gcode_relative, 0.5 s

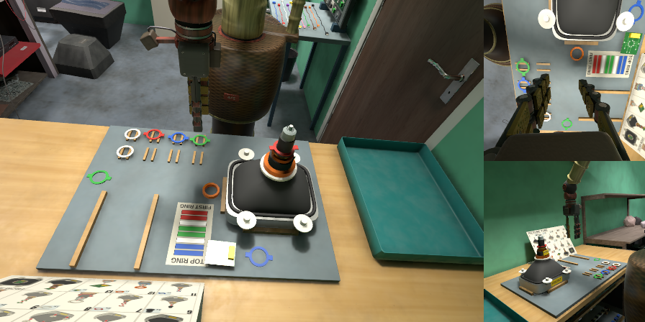R 590 -27 1020, -1 1 -100, 98 20 0, 50. Base. Camera 1040 96 1400, -66 -1 -75, -13 99 10

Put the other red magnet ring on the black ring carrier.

G91 G1 X-44.3 Y-87.1 Z-66.0 A-0.2 B0.0 C-1.3 S50.3
